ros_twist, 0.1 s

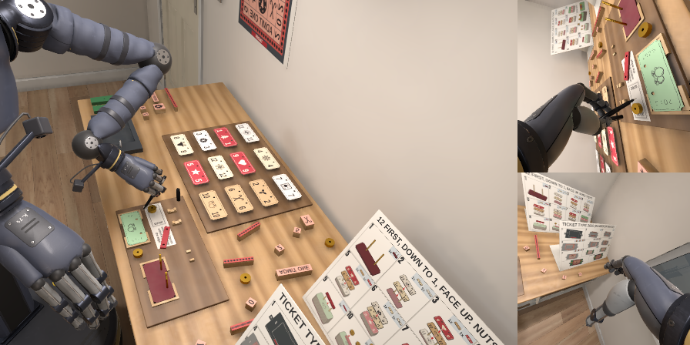R 571 -214 408, 0 0 -100, 100 0 0, 96, tips 15 -12 123, 21 106 124, 4 106 125, -13 107 122, -28 104 102. L 348 277 91, 14 63 -77, -98 22 0, 5, tips 15 -37 124, 24 -57 126, 6 -57 126, -9 -40 59, -20 -38 57. Base. Camera 880 -425 882, -24 73 -64, 92 39 10

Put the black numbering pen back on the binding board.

right_twist: {linear: {x: 0.000, y: 0.000, z: 0.000}, angular: {x: 0.00, y: 0.00, z: 0.00}}
right_gripper: {position: 0.096}
right_thumb: {thumb_x: 0.000, thumb_y: 0.000, thumb_z: 0.000}
right_index: {index_x: 0.000, index_y: 0.000, index_z: 0.000}
right_middle: {middle_x: 0.000, middle_y: 0.000, middle_z: 0.000}
right_ring: {ring_x: 0.000, ring_y: 0.000, ring_z: 0.000}
right_little: {little_x: 0.000, little_y: 0.000, little_z: 0.000}
left_twist: {linear: {x: 0.052, y: -0.024, z: 0.026}, angular: {x: 0.00, y: 0.00, z: 0.00}}
left_gripper: {position: 0.000}
left_thumb: {thumb_x: 0.000, thumb_y: 0.000, thumb_z: 0.000}
left_index: {index_x: 0.000, index_y: 0.000, index_z: 0.000}
left_middle: {middle_x: 0.000, middle_y: 0.000, middle_z: 0.000}
left_ring: {ring_x: 0.000, ring_y: 0.000, ring_z: 0.000}
left_little: {little_x: 0.000, little_y: 0.000, little_z: 0.000}
cmd_vel: {linear: {x: 0.000, y: 0.000}, angular: {z: 0.00}}
